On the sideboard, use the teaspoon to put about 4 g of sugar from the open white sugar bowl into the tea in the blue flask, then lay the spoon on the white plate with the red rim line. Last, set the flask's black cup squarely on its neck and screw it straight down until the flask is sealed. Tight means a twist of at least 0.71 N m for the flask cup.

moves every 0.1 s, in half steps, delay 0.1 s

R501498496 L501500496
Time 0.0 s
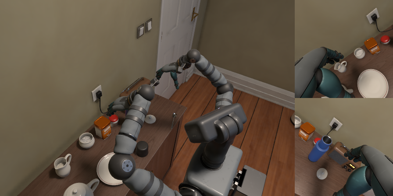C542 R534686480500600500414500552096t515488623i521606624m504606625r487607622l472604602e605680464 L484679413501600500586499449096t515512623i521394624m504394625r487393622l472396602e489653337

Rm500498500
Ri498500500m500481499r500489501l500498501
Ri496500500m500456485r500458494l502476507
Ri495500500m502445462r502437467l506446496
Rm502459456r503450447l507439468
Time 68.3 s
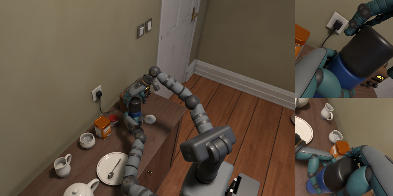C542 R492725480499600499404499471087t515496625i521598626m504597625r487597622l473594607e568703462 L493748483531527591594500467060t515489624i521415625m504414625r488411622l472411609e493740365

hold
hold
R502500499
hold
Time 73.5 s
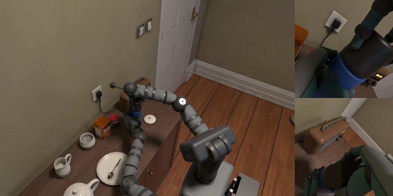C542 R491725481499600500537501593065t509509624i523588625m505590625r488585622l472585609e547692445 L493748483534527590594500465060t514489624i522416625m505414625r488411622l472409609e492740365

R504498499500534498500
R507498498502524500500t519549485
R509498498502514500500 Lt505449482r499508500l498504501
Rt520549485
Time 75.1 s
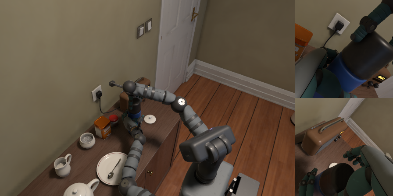C542 R491722481500600500527500596096t515488623i522604625m504605626r487602622l472600605e550690446 L491748479531527591594500467096t514509624i522397625m504397626r488395622l472397603e490740362

R504468493500460500500t501498500 L482484446t501504499
R504462491500460500500t499504501i499500500 L479480435e462492445
R504458491500462500500i500499500 L475476426t500499501e460488437
R510460492500462500500t499504501m500499500 L474470421e462484429
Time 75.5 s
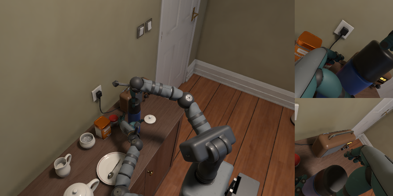C542 R492714480500600500497500600096t516487623i521604625m504606626r487605622l473600605e557687449 L487744466531527591595500468096t515513623i521398625m504394625r488394621l472395602e482739349

R533468492500464500500m500498500 L471466419e465478425
R558478490500464502500 L469462418e470474422
R571480487500464502500 L468462420e476468424
R573480487500464500500 L472464429e482468430
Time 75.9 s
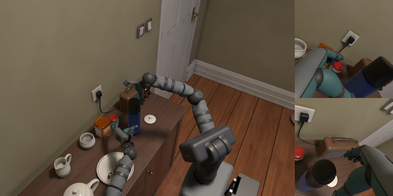C542 R502708479499600500470499595096t515489623i521604625m504604626r487605622l473600605e573686456 L480736448531527591595500468096t515512623i521398625m504394625r488394621l472395602e475733332

R579488489500462498500 L478474447
R584494492500462498500 L486482466
R584496494498464500500 L494490484
R576498494498468500500
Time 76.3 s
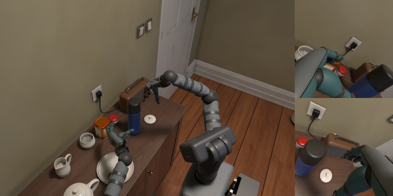C542 R518706477499600501446499584096t515489623i521604625m504604626r487605622l473600605e588691461 L476732440531527591595500467096t515512623i521398625m504394625r488394621l472395602e474730324

R547498495500482500500 L500500498
hold
hold
R497500495500500498500
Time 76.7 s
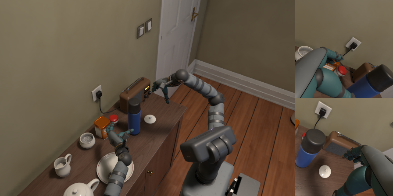C542 R526706477499600500437499578096t515489623i521604625m504604626r487605622l473600604e598696462 L476732441532527591594500467096t515512623i521398625m504394625r488394621l472395602e474730324

R501500496
hold
hold
hold
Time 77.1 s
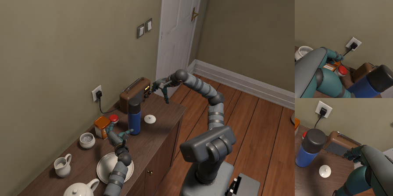C542 R526706477499600500437499578096t515489623i521604625m504604626r487605622l473600604e597696462 L476732441532527591594500467096t515512623i521398625m504394625r488394621l472395602e474730324

hold
hold
hold
hold
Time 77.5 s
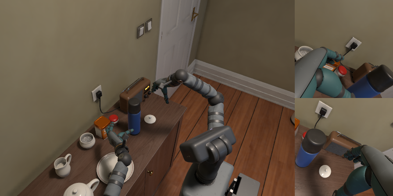C542 R526706477499600500437499578096t515489623i521604625m504604626r487605622l473600604e597696462 L476732441532527591594500467096t515512623i521398625m504394625r488394621l472395602e474730324

hold
hold
hold
hold
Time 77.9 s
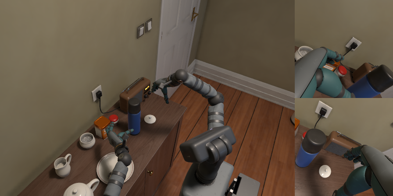C542 R526706477499600500437499578096t515489623i521604625m504604626r487605622l473601604e597696462 L476732441532527591594500467096t515512623i521398625m504394625r488394621l472395602e474730324

done
